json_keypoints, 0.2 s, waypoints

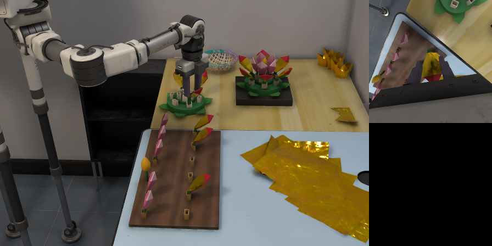R 750 45 178, -2 1 -100, 55 83 0, 41. Base. Camera 999 -1337 942, -17 83 -54, 98 18 -3
{"arm": {"points": [752.1, 43.9, 298.5, 733.0, 19.5, 178.5, 767.0, 70.6, 178.4]}, "base": [0.0, 0.0, 0.000]}

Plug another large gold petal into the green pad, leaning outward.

{"arm": {"points": [734.5, 110.2, 297.5, 712.2, 92.4, 177.4, 755.3, 130.4, 177.5]}, "base": [-0.2, 0.1, 0.000]}
